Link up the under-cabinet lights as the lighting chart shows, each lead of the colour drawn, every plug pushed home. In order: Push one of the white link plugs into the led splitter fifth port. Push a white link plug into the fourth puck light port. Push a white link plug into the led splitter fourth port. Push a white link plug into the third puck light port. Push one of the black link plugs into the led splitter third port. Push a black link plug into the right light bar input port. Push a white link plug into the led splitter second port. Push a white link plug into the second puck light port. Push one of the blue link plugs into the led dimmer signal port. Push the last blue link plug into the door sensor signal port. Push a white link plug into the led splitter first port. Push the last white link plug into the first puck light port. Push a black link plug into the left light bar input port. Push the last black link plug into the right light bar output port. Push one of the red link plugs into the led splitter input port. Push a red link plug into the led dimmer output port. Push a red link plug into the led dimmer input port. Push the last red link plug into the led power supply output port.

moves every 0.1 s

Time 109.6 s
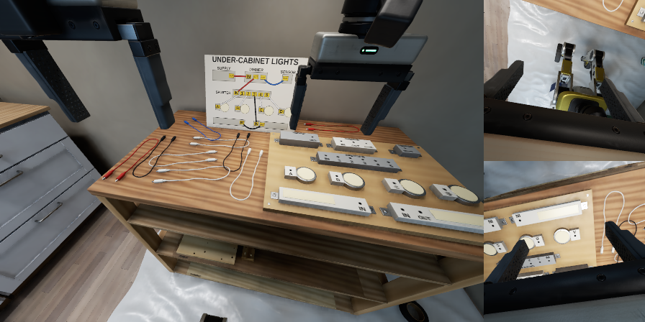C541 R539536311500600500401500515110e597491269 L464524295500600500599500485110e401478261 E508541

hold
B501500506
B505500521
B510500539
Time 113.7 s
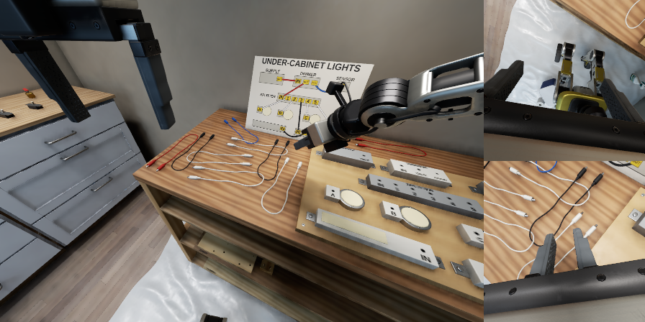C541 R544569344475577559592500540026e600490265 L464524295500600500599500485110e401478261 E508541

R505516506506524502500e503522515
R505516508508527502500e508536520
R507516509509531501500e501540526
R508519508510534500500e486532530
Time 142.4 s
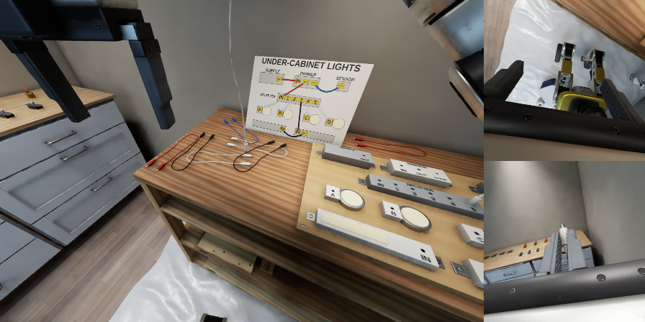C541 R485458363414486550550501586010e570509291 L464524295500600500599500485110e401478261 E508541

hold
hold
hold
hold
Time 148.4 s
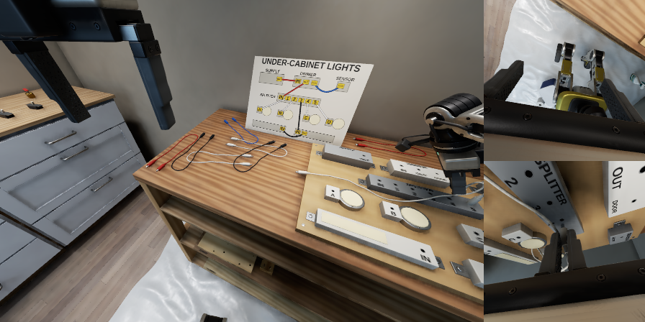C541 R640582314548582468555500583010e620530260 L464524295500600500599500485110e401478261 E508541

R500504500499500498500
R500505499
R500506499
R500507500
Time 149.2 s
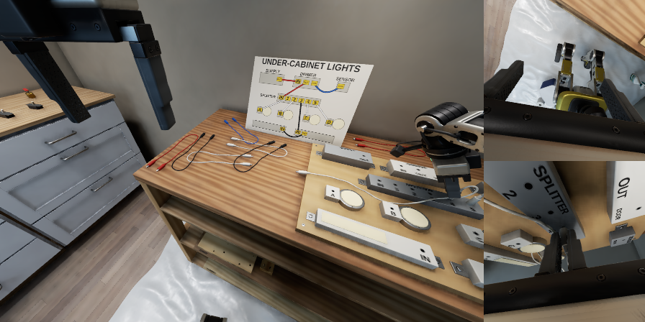C541 R640586314550580467555499583010e620531262 L464525295500600500599500485110e401478261 E508541

R500511499
hold
hold
R500504500
R500501500500500501516
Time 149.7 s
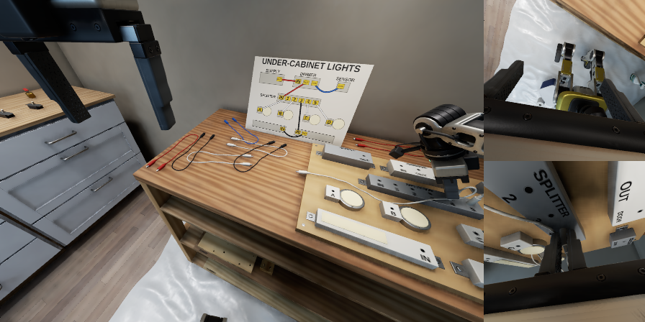C541 R640587314550580467555499583010e620532261 L464525295500600500599500485110e401478261 E508541

R500500500
hold
R500499500500500501500
hold
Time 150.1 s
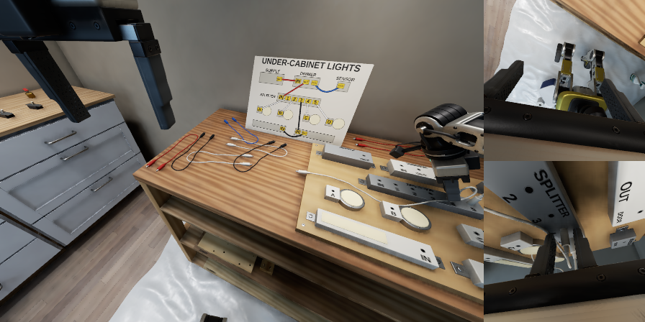C541 R640587314550580467555500583026e620531261 L464524295500600500599500485110e401478261 E508541

hold
hold
R498496501
R496491503
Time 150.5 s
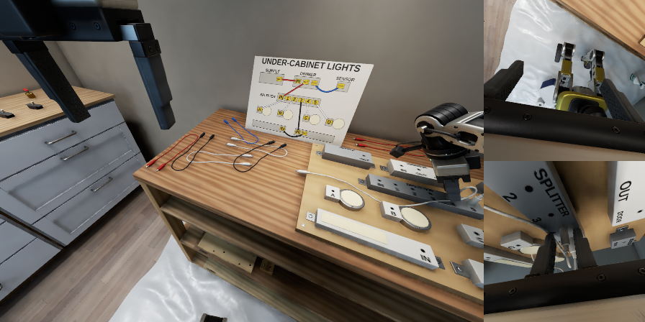C541 R640586314549580467555500583026e620531261 L464524295500600500599500485110e401478261 E508541

R493483505
R490476507
R483472509502499503500e495481506
R476472512504499506500e494476505
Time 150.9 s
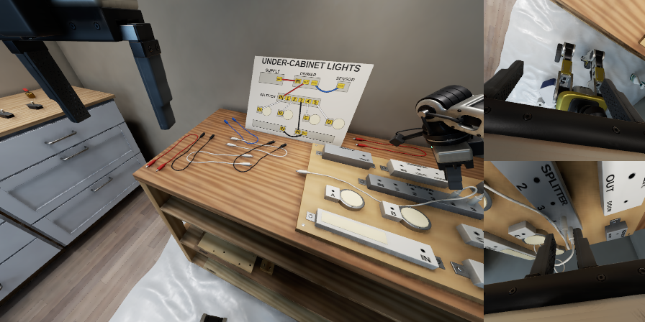C541 R635577317548582468555500584026e618526263 L464524295500600500599500485110e401478261 E508541

R465477515508498513500e497481500
R453485519512496520492e500488497
R443494521516495525500
R435500523517495529500
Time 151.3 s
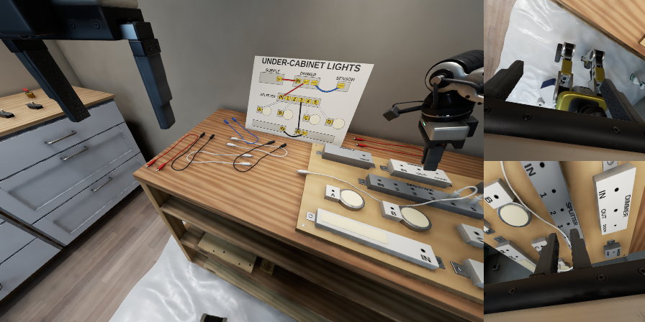C541 R616570325526595485550499586018e618521263 L464524295500600500599500485110e401478261 E508541

R431506523517495532500
R430509523517495533500
R430512522516495533500
R431514520516495533500
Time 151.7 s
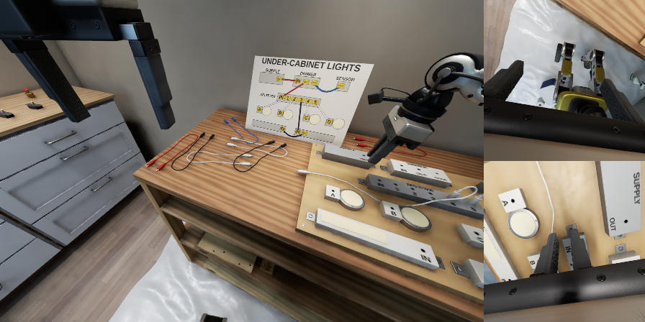C541 R586573334481598509543500590018e619527261 L464524295500600500599500485110e401478261 E508541

R436517519515495532500
R443521517513495531500e500528499
R455524513511496525500e499525499
R470524509508498518500e498525499
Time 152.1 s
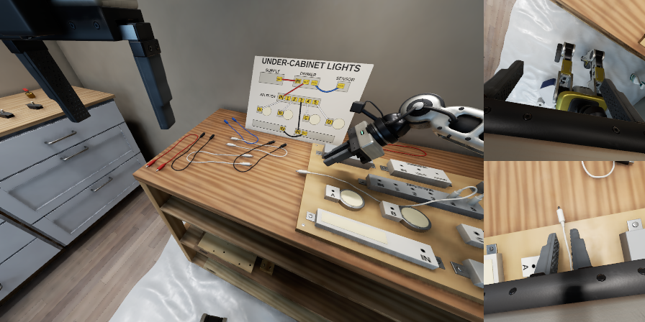C541 R562581341442578523537500593018e620538261 L464524295500600500599500485110e401478261 E508541

R484520504504499511500e498520499
R494515502502499505500e498511501
hold
hold
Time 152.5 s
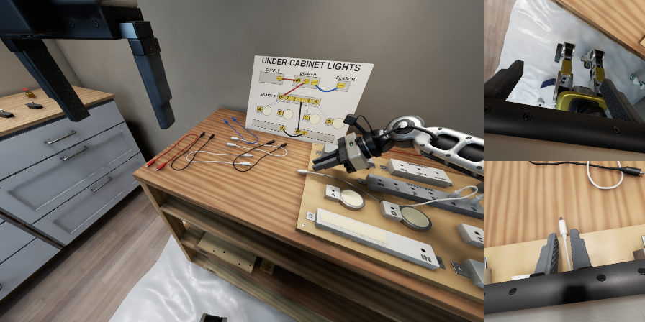C541 R558587342434571525535500594018e619543261 L464524295500600500599500485110e401478261 E508541

R500501499
hold
hold
R500500500
